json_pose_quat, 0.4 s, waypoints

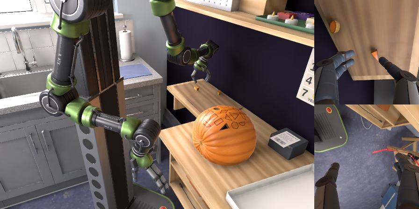R 257 -202 67, 31 -6 -95, 94 -14 31, 126, tips 0 -75 146, 12 74 147, -12 74 147. L 154 707 92, 8 13 -99, -84 -52 -14, 57, tips 0 38 145, 12 -36 147, -12 -36 147. Base. Camera 571 -719 778, -40 76 -52, 89 47 -1
{"right": {"position": [0.257, -0.202, 0.067], "rotation": [0.124, 0.749, 0.644, 0.097], "gripper": 0.126, "thumb": [0.000, -0.075, 0.146], "index": [0.012, 0.074, 0.147], "middle": [-0.012, 0.074, 0.147]}, "left": {"position": [0.154, 0.707, 0.092], "rotation": [0.076, -0.873, 0.482, -0.004], "gripper": 0.057, "thumb": [0.000, 0.038, 0.145], "index": [0.012, -0.036, 0.147], "middle": [-0.012, -0.036, 0.147]}, "base": [0.000, 0.000, 0.000]}

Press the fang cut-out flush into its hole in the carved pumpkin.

{"left": {"position": [0.132, 0.706, 0.075], "rotation": [0.002, -0.888, 0.460, -0.001]}}
